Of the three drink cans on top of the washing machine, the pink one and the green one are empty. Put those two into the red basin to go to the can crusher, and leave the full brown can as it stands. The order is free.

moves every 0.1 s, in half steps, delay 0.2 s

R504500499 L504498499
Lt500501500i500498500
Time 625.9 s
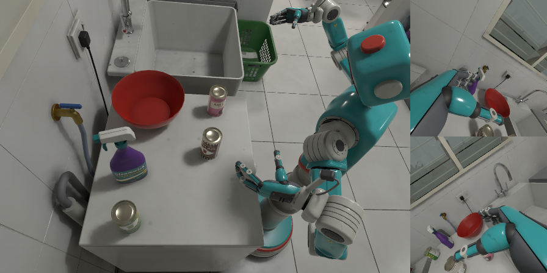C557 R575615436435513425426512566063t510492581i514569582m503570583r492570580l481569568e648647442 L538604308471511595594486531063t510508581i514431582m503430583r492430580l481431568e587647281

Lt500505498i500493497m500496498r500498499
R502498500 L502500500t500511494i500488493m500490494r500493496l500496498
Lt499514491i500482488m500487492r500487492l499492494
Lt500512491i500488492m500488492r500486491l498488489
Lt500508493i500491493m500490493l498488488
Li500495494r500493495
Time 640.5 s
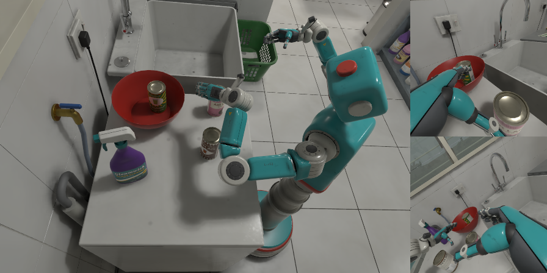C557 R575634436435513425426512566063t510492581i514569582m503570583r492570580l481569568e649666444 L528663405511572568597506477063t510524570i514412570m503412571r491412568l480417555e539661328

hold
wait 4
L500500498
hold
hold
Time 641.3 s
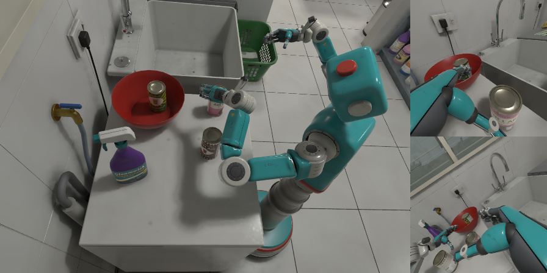C557 R575634436435513425426512566063t510492581i514569582m503570583r492570580l481569568e649666444 L530664405513573568597505476063t510524570i514412570m503412571r491412568l480417555e539661327

L502500500
L506516513
L511532528500500502500
L512540534
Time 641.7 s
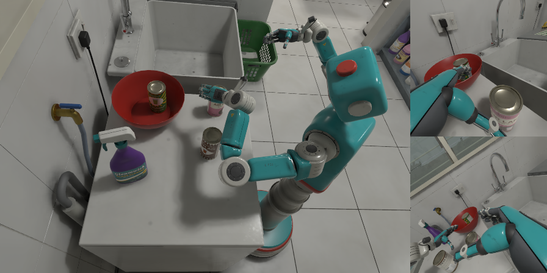C557 R575634436435513425426512566063t510492581i514569582m503570583r492570580l481569568e649666444 L530665405513573568597505476063t510524570i514412570m503412571r491412568l480417555e539661327

L512540534
L510534531
L507528525
L506522519
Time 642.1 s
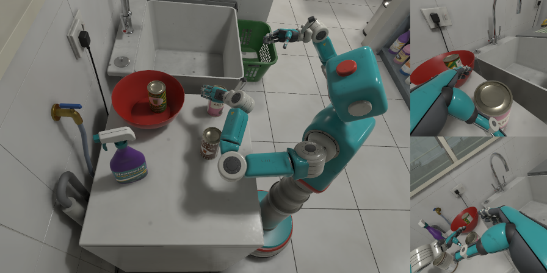C557 R575634436435513425426512566063t510492581i514569582m503570583r492570580l481569568e649666444 L532674413512573568597506476063t510524570i514412570m503412571r491412568l480417555e539666334

L505516515
L503510508
hold
hold
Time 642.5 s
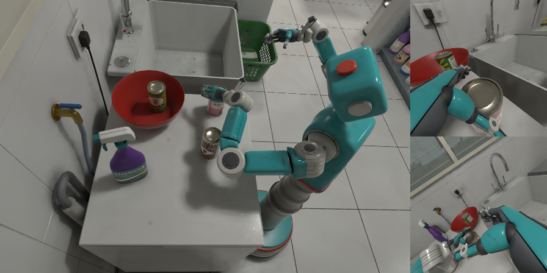C557 R575634436435513425426512566063t510492581i514569582m503570583r492570580l481569568e649666444 L533678417512573568597506476063t510524570i514412570m503412571r491412568l480417555e539669337

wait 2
Lt500498502i500507505m500506505r500506505l502505506
Lt500492507i500513509m500512509r500512509l502510510
Lt500489508m500512508r500512508l502511510
Li500512508m500513508r500512507l501510508
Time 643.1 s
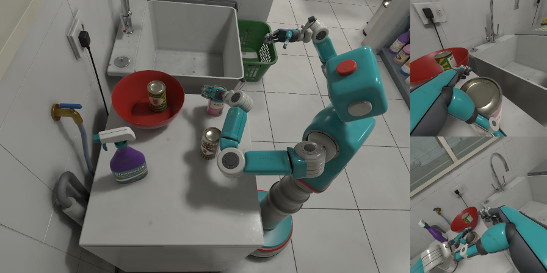C557 R575634436435513425426512566063t510492581i514569582m503570583r492570580l481569568e649666444 L533678417512573568597506476063t510523572i514418574m503417575r491417573l481421559e540669337

Lt500494504i500512506m500513505r500512504l500510506
Lt500496502i500512504m500512503r500511503l500508505
Lt500496503i500506502m500505501r500509501l500502502
Lt500502499i499499500l500500501
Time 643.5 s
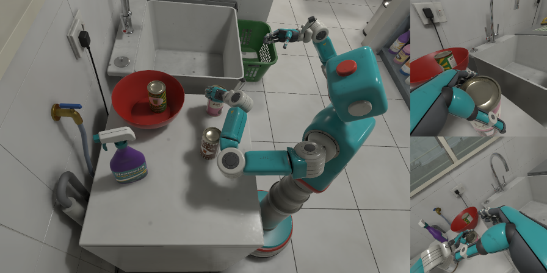C557 R575634436435513425426512566063t510492581i514569582m503570583r492570580l481569568e649666444 L533678417512573568597506476063t510513579i514430582m503431582r491430579l482433568e540669337

Lt500497500i499500500m500502500l500502501
Lt500489502i499507501m500505500r500503501
Lt500480504i500516502m500510500r500504501
Lt500481503m500509500r500504501l500505502
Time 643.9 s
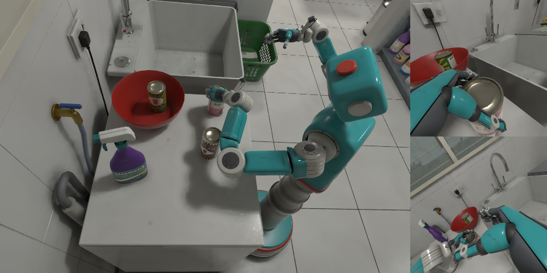C557 R575634436435513425426512566063t510492581i514569582m503570583r492570580l481569568e649666444 L533678417512573568597506476063t510512579i514432583m503435583r491436580l482435570e540669337

L502494498i500511501m500509500
L500474498t500483502m500509499r501504500
L495450497502498500500
L485426495502492502500t499485501
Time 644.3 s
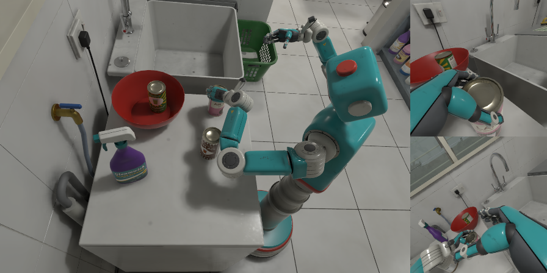C557 R575634436435513425426512566063t510492581i514569582m503570583r492570580l481569568e649666444 L533677417512573568597506476060t511506581i514437583m503437583r491437581l482440572e539668337

L470410491502484502500
L451410487502480502500t497486501m500510499r501505500e495450519
L435418479502478502500
L422430472502476502500t497487501i499512501m500511499r501506500
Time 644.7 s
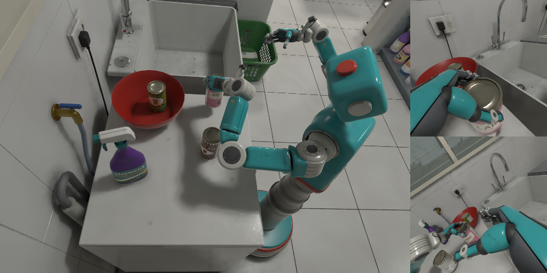C557 R575634436435513425426512566063t510492581i514569582m503570583r492570580l481569568e649666444 L526659416505572570599507485059t511505581i514436583m503436583r492437580l482440572e538659341

L413442467502476502500
L408456462502476502500
L407466458503474504500
L406476454501474504500
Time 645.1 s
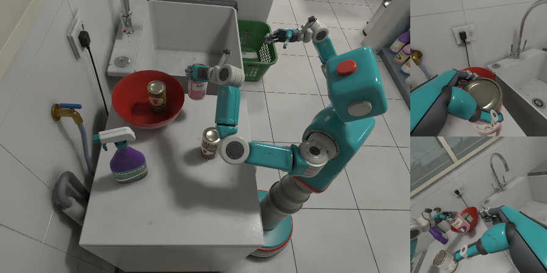C557 R575634436435513425426512566063t510492581i514569582m503570583r492570580l481569568e649666444 L509647410494571570600508501059t511505581i514436583m502436583r492437580l482440572e538654341

L406484452500476502500t496487501m501511500
L407492450502478502500
L416502450502480502500
L433512457502484502500
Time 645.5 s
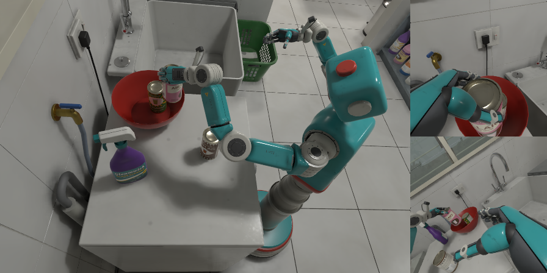C557 R575634436435513425426512566063t510492581i514569582m503570583r492570580l481569568e649666444 L488642401481570569598509518059t511506581i514436583m503436583r492437580l482440572e538650342

L451520466500488502500
L476516480
L494506491
hold
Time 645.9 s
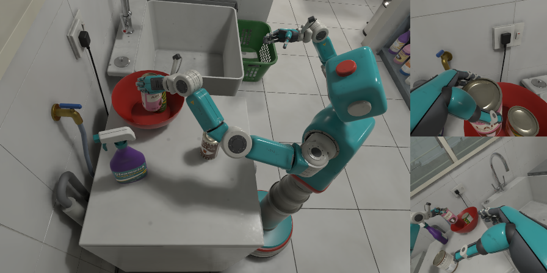C557 R575634436435513425426512566063t510492581i514569582m503570583r492570580l481569568e649666444 L474645393473569567595510528059t510506581i514437583m503436583r492437580l482440572e539648344

hold
L506500499500498500500
Lt498488501
L502514500
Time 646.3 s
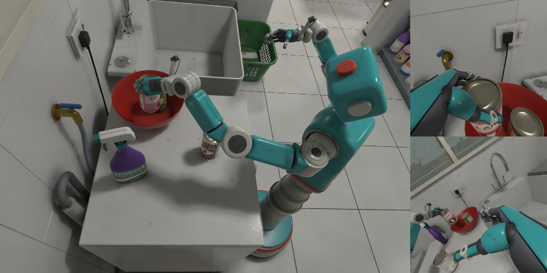C557 R575634436435513425426512566063t510492581i514569582m503570583r492570580l481569568e649666444 L473646392472569567595510529059t510506581i514437583m503436583r492437580l482440572e539648344

L498544500498500500500
L491572508496500501500
L486588521494500501500
L485590529
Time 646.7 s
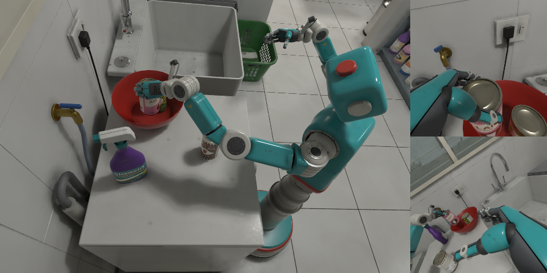C557 R575634436435513425426512566063t510492581i514569582m503570583r492570580l481569568e649666444 L472654393472570565595511529059t510506581i514437583m503436583r492437580l482440572e538653344

L489580526
L493562520
L500544510
L505528503
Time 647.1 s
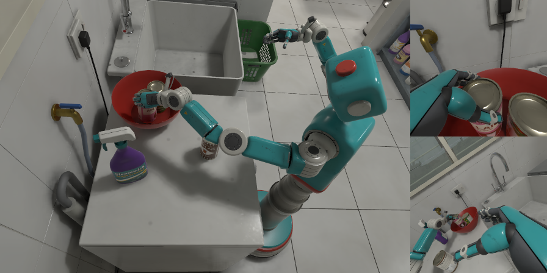C557 R575634436435513425426512566063t510492581i514569582m503570583r492570580l481569568e649666444 L468670399472571564595511529059t510506581i514437583m503436583r492437580l482440572e539657350

L506512499
hold
L508498497500500500500
hold
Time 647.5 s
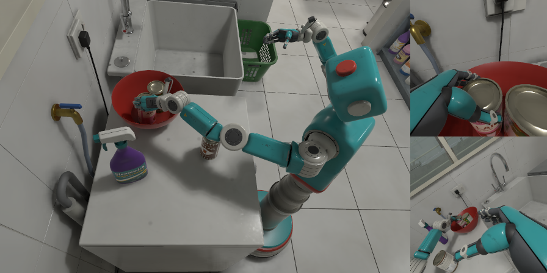C557 R575634436435513425426512566063t510492581i514569582m503570583r492570580l481569568e649666444 L468676400472571564595511529059t510506581i514437583m503436583r492437580l482440572e541658354

hold
L509496494t499495501i500506501m500505500r500503500
Lt499500500i500501500m500501500r500500501
L507496493t500502500i500498500m500498500r500498500l500498499
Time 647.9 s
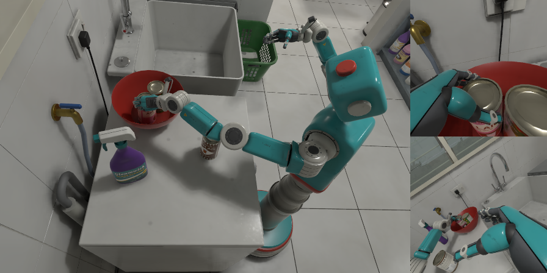C557 R575634436435513425426512566063t510492581i514569582m503570583r492570580l481569568e649666444 L468675400472571564595511529059t510506581i514437583m503436583r492437580l482440572e541658354

L507494493t500504499i500496499m500496500r500496500l500496498
L510482490t500507498i500491497m500490497r500488497l500489494
L514468485t500514492i500477485m500478487r500478488l498478484
L518446474t500515489i500480488m500481489r501482490e488482466
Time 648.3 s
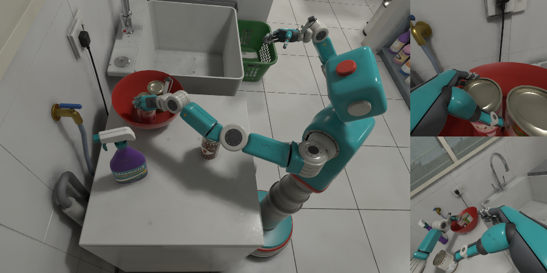C557 R575634436435513425426512566063t510492581i514569582m503570583r492570580l481569568e649666444 L468674400472571564595511529063t510511580i514432582m503431583r491432580l482436570e540658353

L520428466i500487491m500487491e489474461
L523422459t499504495r500495496l499496495
L523422459
L519432462t500500499
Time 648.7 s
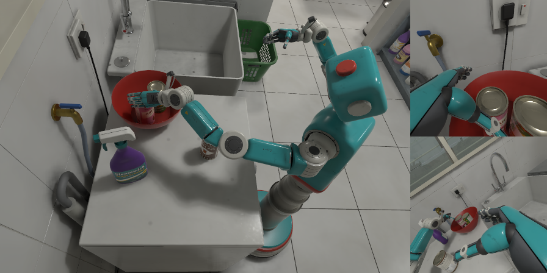C557 R575634436435513425426512566063t510492581i514569582m503570583r492570580l481569568e649666444 L471660393472571564595511529063t510525570i514412570m503412571r492414570l479418555e538654343

L517446469t501500500
L511470482t501500500
L507490493
hold
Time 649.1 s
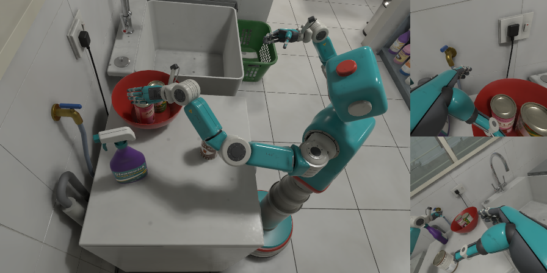C557 R575634436435513425426512566063t510492581i514569582m503570583r492570580l481569568e649666444 L474649387472571564595511529063t510525570i514412570m503412571r492412568l479417554e538651339

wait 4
L506500499
hold
L506498497
hold
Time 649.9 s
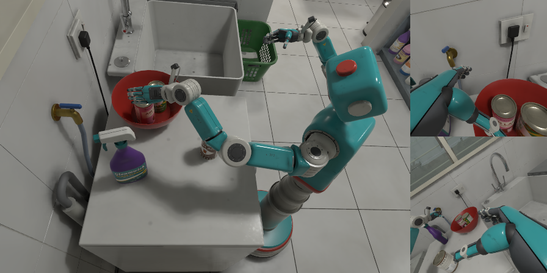C557 R575634436435513425426512566063t510492581i514569582m503570583r492570580l481569568e649666444 L474649387472571564595511529063t510525570i514412570m503412571r492412568l479417554e538651338

hold
hold
hold
hold
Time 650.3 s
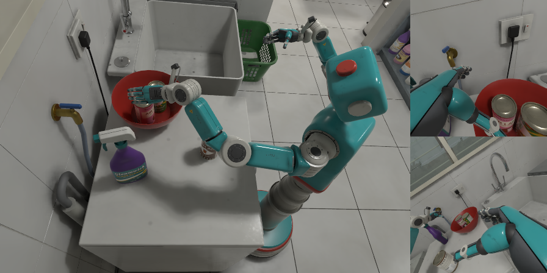C557 R575634436435513425426512566063t510492581i514569582m503570583r492570580l481569568e649666444 L474649387472571564595511529063t510525570i514412570m503412571r492412568l479417554e538651338

hold
hold
hold
hold
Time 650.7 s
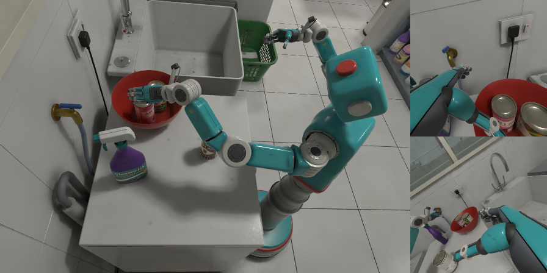C557 R575634436435513425426512566063t510492581i514569582m503570583r492570580l481569568e649666444 L474649387472571564595511529063t510525570i514412570m503412571r492412568l479417554e538651338

done
